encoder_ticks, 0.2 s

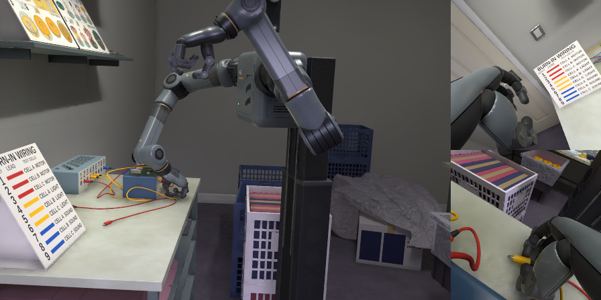R joints 65 52 -112 87 -80 73 54, 327 -255 818, 5 -33 -94, -99 7 -7, 1, tips 18 33 107, 25 57 108, 6 44 74, -13 40 65. L joints -7 57 56 136 81 -99 12, 392 440 1297, 20 -2 -98, -97 11 -20, 10, tips 18 -28 107, 26 -65 109, 6 -44 75, -13 -40 67. Torso joints 769. Base. Camera 550 1567 1307, -22 -96 -16, -98 22 4
2791,2637,775,3034,1139,2880,2668,1,18,33,107,25,57,108,6,44,74,-13,40,65,1965,2692,2689,3598,2970,924,2188,10,18,-28,107,26,-65,109,6,-44,75,-13,-40,67,769,0,0,2048

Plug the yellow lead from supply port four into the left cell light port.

2790,2636,775,3033,1138,2880,2667,0,18,36,106,25,53,107,6,44,71,-13,40,62,1965,2692,2689,3598,2970,924,2189,10,17,-28,107,25,-65,108,6,-44,74,-13,-40,66,769,0,0,2048
